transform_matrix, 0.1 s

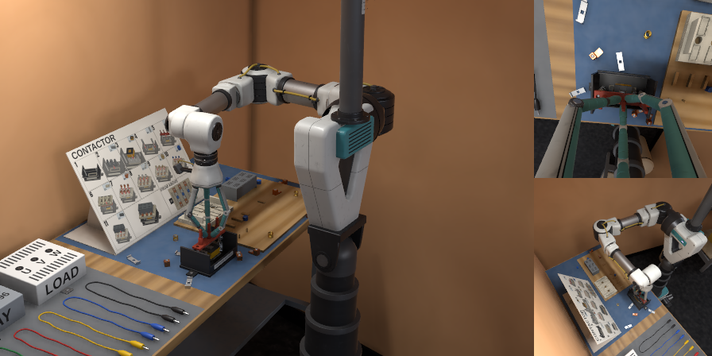R 331 98 906, -1 -2 -100, -30 -95 3, 8, tips 0 -10 198, 9 5 199, -9 6 199. Base. Camera -804 1457 1886, 52 -74 -42, -81 -58 2
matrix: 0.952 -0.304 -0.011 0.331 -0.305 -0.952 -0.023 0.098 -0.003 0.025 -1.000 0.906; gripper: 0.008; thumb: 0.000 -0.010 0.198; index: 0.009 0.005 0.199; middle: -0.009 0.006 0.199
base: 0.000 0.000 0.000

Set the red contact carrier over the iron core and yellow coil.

matrix: 0.952 -0.305 -0.011 0.332 -0.305 -0.952 -0.023 0.097 -0.004 0.025 -1.000 0.901; gripper: 0.000; thumb: 0.000 -0.002 0.196; index: -0.002 -0.002 0.195; middle: 0.004 -0.001 0.194
